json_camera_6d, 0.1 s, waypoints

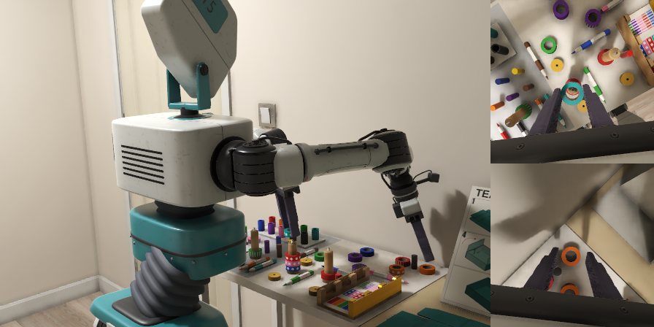R 502 246 1507, 37 92 12, -20 20 -96, 52. L 129 185 1534, 21 94 25, 34 17 -92, 41. Base. Camera 618, -4 -98 -20
{"right": {"position": [0.502, 0.246, 1.507], "rotation": [0.909, -0.330, -0.255, -0.196, 0.202, -0.959], "gripper": 0.052}, "left": {"position": [0.129, 0.185, 1.534], "rotation": [0.917, -0.281, 0.284, 0.339, 0.172, -0.925], "gripper": 0.041}, "base": [0.000, 0.000, 0.000]}

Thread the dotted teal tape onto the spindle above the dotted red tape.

{"right": {"position": [0.502, 0.246, 1.507], "rotation": [0.909, -0.330, -0.255, -0.196, 0.202, -0.959], "gripper": 0.052}, "left": {"position": [0.129, 0.189, 1.534], "rotation": [0.918, -0.277, 0.285, 0.339, 0.171, -0.925], "gripper": 0.038}, "base": [0.000, 0.000, 0.000]}
